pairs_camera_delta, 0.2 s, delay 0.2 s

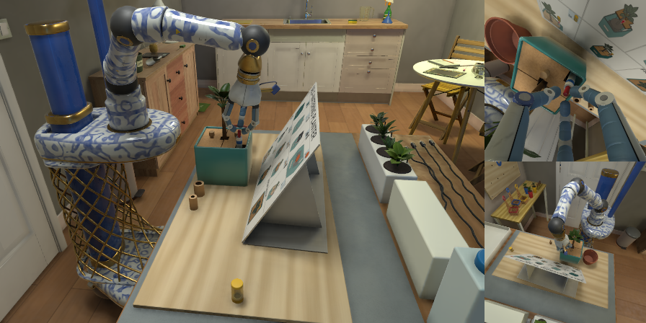R -7 -100 979, -15 76 63, -13 62 -77, 18, tips 0 -17 146, 15 8 147, -15 9 146. Base. Camera 583, -2 -88 -48

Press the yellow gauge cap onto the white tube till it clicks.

position x=+14 y=-19 z=-23 rotation rx=+3.2 ry=-1.3 rz=+2.1 grip=+1 thumb thumb_x=+0 thumb_y=+0 thumb_z=+0 index index_x=+0 index_y=+0 index_z=+0 middle middle_x=+1 middle_y=+0 middle_z=+0 | base forward=+0 left=+0 turn_left=+0.0
